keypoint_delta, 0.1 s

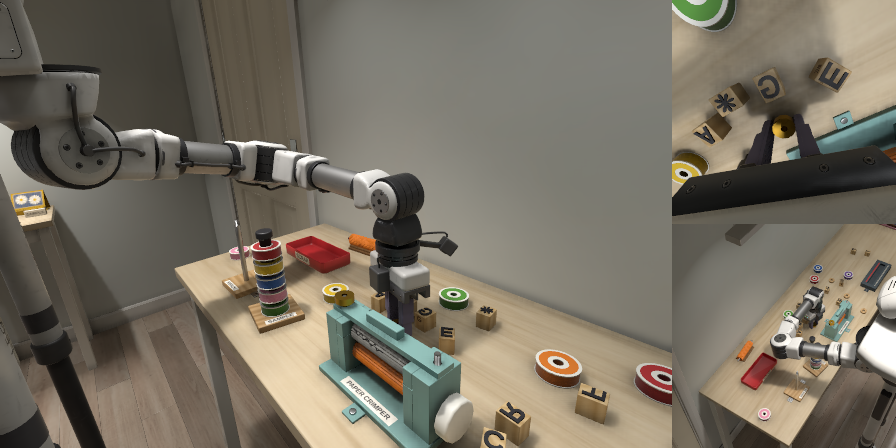R 80 364 527, 0 100 -1, 37 -1 -93, 29. Base. Camera 389, -2 32 95, 100 8 0

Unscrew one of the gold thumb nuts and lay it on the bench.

R499512499512500475492500528 B500500500
